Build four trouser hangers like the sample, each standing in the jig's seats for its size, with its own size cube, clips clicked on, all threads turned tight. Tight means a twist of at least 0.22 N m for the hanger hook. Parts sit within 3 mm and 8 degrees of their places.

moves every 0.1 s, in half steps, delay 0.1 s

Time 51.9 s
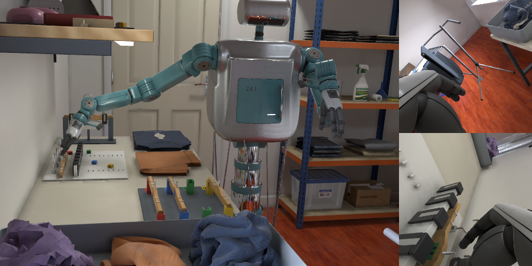C512 R367618684451586489510493401008t515530624i515564625m507544574e446558744 L613570611500600500485500599096t515512623i521394624m504394625e635569684

R502520500
hold
R500500500
Rt500502500i500499500
Rt500504500i501496500
Rt500504500
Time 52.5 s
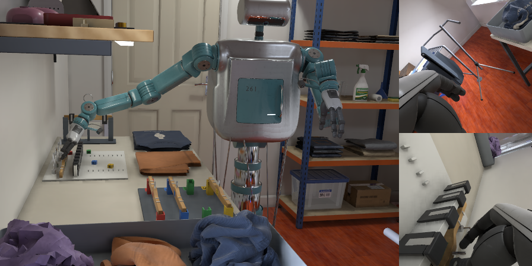C512 R367622684451586489510493401008t515530624i515564625m507544574e446560742 L613570611500600500485500599096t515512623i521394624m504394625e635569684

Rt500504500i501496500
Rt500504500i500496500
Rt500504500i500496500
Rt500504500i500496500
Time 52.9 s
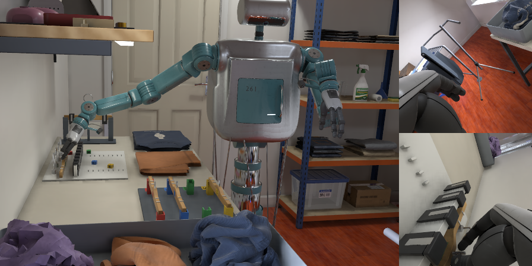C512 R367622684451586489510493401001t515535624i516559625m507544574e446560742 L613570611500600500485500599096t515512623i521394624m504394625e635569684

Rt499504500i500496500
Rt499504500i500496500
Rt499500500
Rt501504498i501496498m500500499
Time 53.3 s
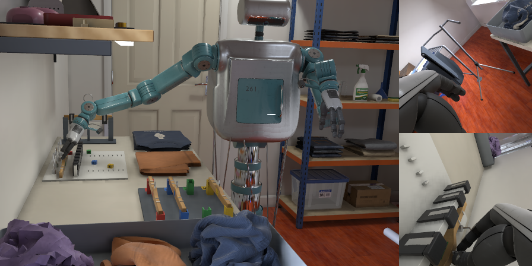C512 R367622684451586489510493401000t515538625i516556626m507544574e446560742 L613570611500600500485500599096t515512623i521394624m504394625e635569684

Rt501505498i501495498m500500497
R500498500t501507498i501495498
R500472498m500500497
R501442496m500500497
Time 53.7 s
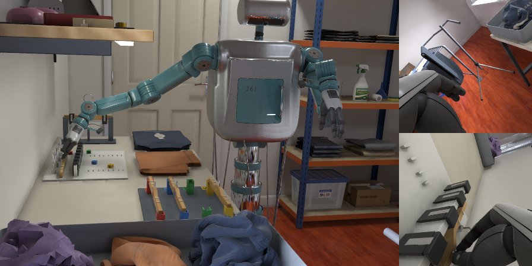C512 R367622684451586489510493401000t515539624i516555625m507544572e446560742 L613570611500600500485500599096t515512623i521394624m504394625e635569684

R508418485i501494498m500500497
R518408467
R537424445m500500497e489466522
R553450427500500498500e493482507
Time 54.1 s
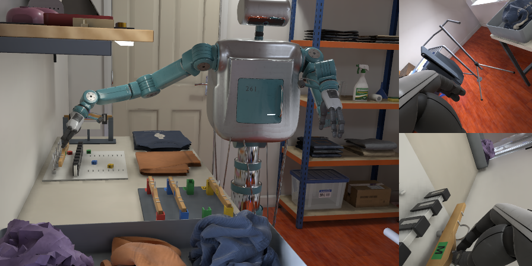C512 R368607681451586489510493401000t515539624i516555625m507544568e444553749 L613570611500600500485500599096t515512623i521394624m504394625e635569684

R562474416
R565486411
R567492409
R567492409
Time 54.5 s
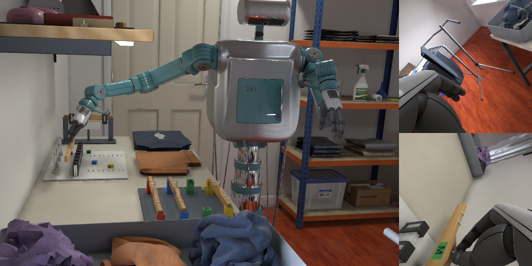C512 R380599664451587490510494401000t515539624i516555625m507544566e443549749 L613570611500600500485500599096t515512623i521394624m504394625e635569684

R567492411
R570494415
R572494416
R574492416
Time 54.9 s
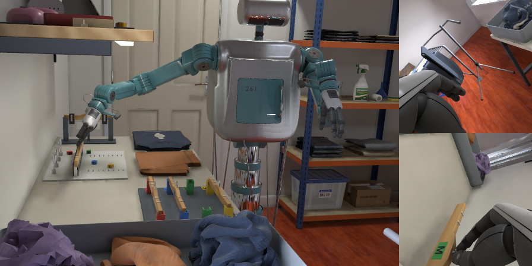C512 R394598646451587489510493401000t515539624i516555625m507544566e440551740 L613570611500600500485500599096t515512623i521394624m504394625e635569684

R576492418
R579494421
R581494425
R584494429500500498500
